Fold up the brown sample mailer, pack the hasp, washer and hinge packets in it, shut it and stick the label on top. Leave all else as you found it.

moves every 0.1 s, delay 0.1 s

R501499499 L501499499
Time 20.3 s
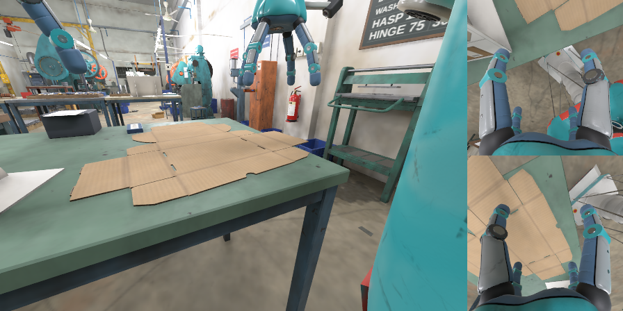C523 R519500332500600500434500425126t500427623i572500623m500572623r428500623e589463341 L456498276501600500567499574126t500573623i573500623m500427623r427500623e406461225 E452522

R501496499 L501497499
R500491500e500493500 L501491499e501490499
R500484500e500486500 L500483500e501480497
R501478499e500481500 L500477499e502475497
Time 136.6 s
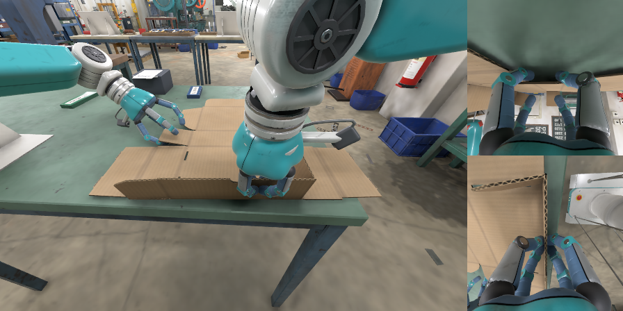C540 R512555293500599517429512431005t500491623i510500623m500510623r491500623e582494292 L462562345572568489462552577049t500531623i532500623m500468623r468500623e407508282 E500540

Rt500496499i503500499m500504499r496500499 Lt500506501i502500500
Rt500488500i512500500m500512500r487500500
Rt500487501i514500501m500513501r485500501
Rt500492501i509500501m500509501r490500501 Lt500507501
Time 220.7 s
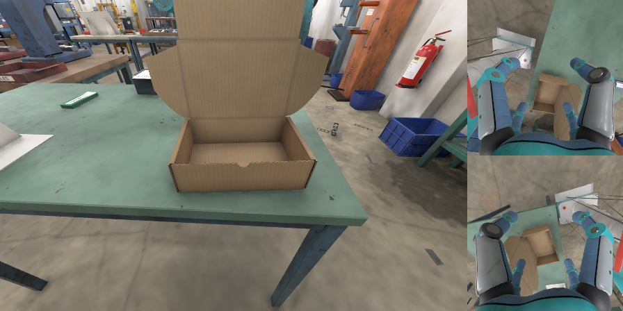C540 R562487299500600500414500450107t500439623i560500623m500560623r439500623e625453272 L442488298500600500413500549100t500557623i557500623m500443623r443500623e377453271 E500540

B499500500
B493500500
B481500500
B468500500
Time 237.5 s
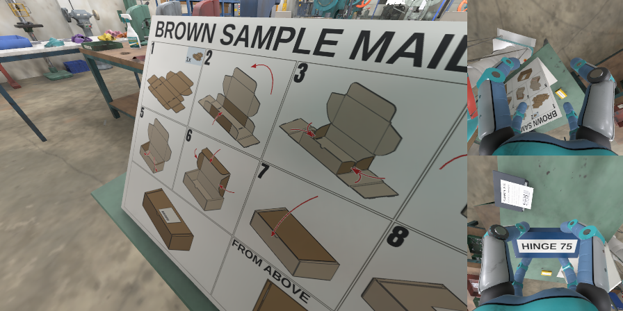C540 R613491295500600500408500461069t500460623i540500623m500542623r458500623e645448232 L442488298500600500413500550100t500557623i557500623m500443623r443500623e377453271 E500540

R429489508500495501500
R426491508500495501500
R424492509500494501500
R421494509500494501500e463505565
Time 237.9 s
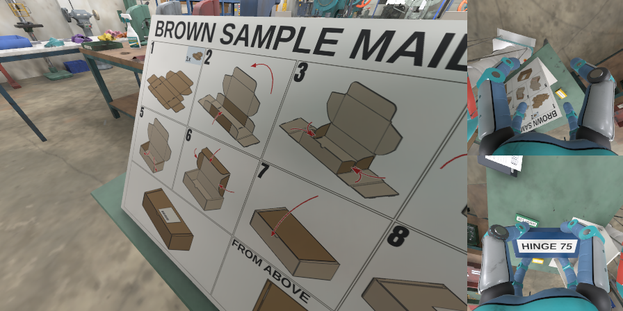C540 R582487299500600500411500454069t500460623i540500623m500542623r458500623e637452257 L442488298500600500413500550100t500557623i557500623m500443623r443500623e377453271 E500540

R423496508500495500500e456501560
R451497504501497500500
R483498500
R501498498500500501500
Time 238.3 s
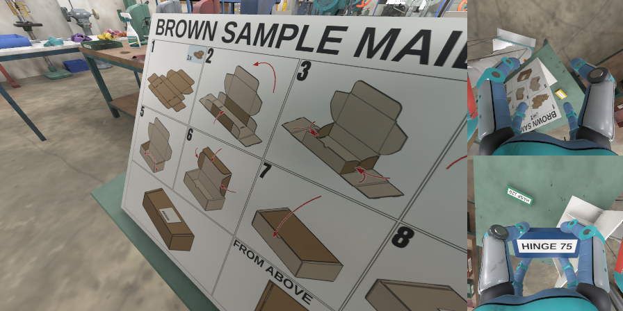C540 R561487301501600500414501450069t500460623i540500623m500542623r458500623e625452273 L442488298500600500413501550100t500557623i557500623m500443623r443500623e377453271 E500540

hold
hold
B500500495
B500500487
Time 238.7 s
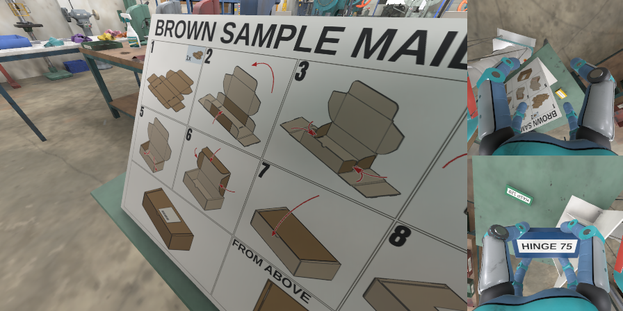C540 R561487301500600500414500449069t500460623i540500623m500542623r458500623e625452273 L442488298500600500413500550100t500557623i557500623m500443623r443500623e377453271 E500540

B500500477
B500499467
Ri480501495r519501496 B500498459
R501499500i480501495r519501496 L501499501 B500497451
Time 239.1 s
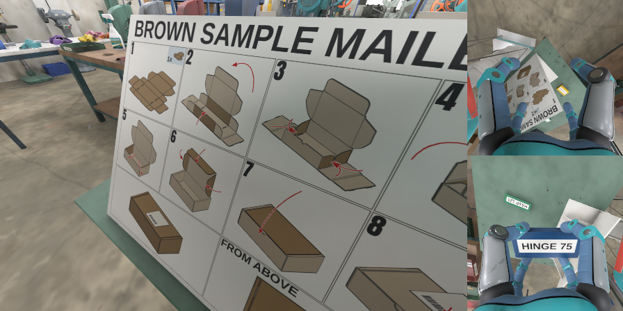C540 R561487301500600500414500449069t500460623i540500623m500542623r458500623e625453273 L442488298500600500413500550100t500557623i557500623m500443623r443500623e377453271 E500540

Ri480501495r519501496 B500496443
Ri480501495r520501496 B500494437
R500498499i480501495r520501496 L500499499 B500492432
Ri480501495r519501496 B500489429
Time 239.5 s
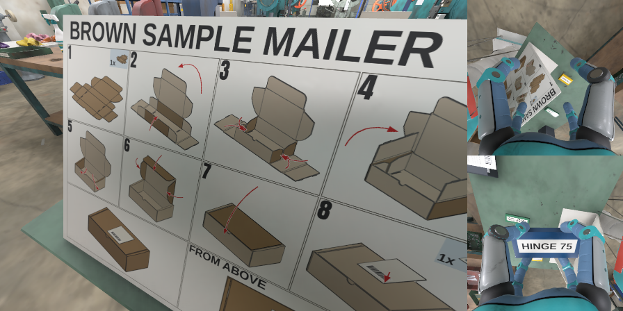C540 R562487301500600500414500449069t500460623i540500623m500542623r458500623e625453273 L442488298500600500413500550100t500557623i557500623m500443623r443500623e377453271 E500540

R501499500i480501495r519501496 L501499500 B499487426
Ri480501495r519502496 B498484427
Ri480501495r519502496 B498482426
Ri480501495r520502496 B497479424
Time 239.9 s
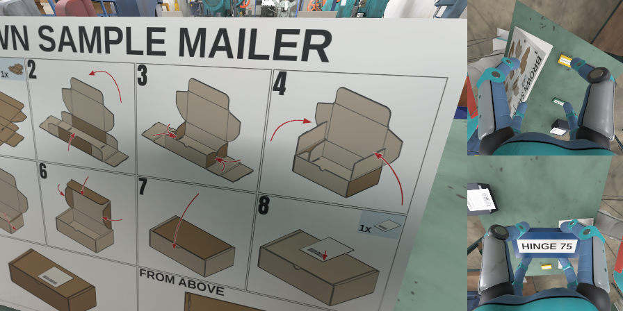C540 R562487301500600500414500449069t500460623i540500623m500542623r458500623e625453273 L442488298500600500413500550100t500557623i557500623m500443623r443500623e377453272 E500540

Ri480502495r519502496 B497476427
R500498499i480502495r519502496 B497473428
Ri480502495r519502496 B497470432
Ri480502495r520502496 B497467438
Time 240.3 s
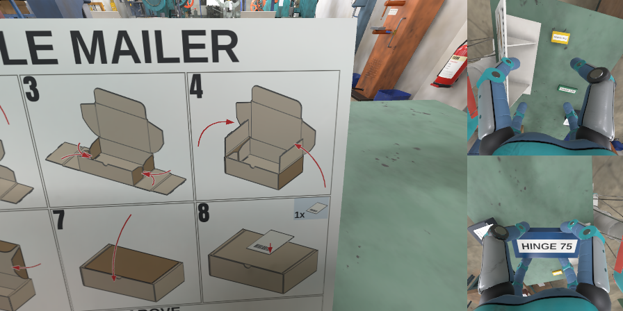C540 R562487301500600500414500449069t500460623i540500623m500542623r458500623e625453272 L442488298500600500413500550100t500557623i557500623m500443623r443500623e377453271 E500540

Ri480502495r520502496 L500499499 B498465438
Ri480502495r519502496 B499463441
Ri480502495r519502496 B500461449
Ri480502495r519502496 B502459455
